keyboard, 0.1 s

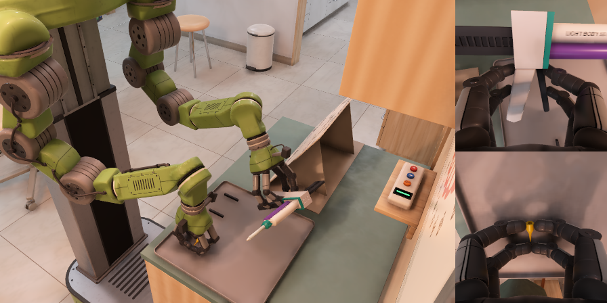R -82 836 655, 0 100 0, 83 0 -56, 8, tips 19 -13 130, 18 11 130, -18 7 131, -18 -7 131. L 144 715 711, 37 80 -48, -72 -9 -69, 34, tips 19 22 144, 18 -27 147, -18 -36 147, -18 31 145. Base. Camera 1597, 0 61 79, 100 0 0

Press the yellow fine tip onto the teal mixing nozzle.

R> r3 x8 L> x15
